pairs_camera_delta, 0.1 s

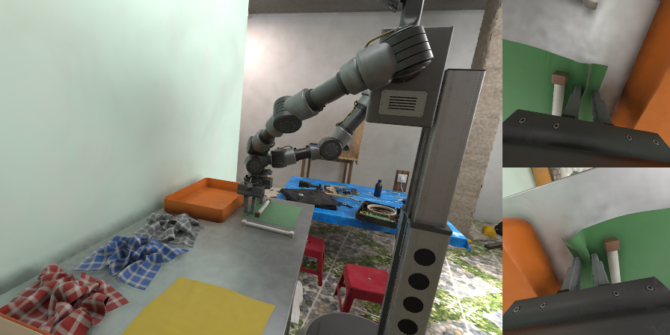R 36 163 1319, -8 97 21, 94 15 -29, 20. L -9 189 1184, -9 97 22, -94 -15 29, 20. Base. Camera 452, 8 -97 -21

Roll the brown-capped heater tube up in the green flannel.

R: position x=+1 y=+3 z=+1 rotation rx=-0.1 ry=+0.0 rz=-0.3 grip=-1 | L: position x=+0 y=+3 z=+0 rotation rx=-0.1 ry=-0.1 rz=-0.1 grip=-1 | base forward=+0 left=+0 turn_left=+0.0
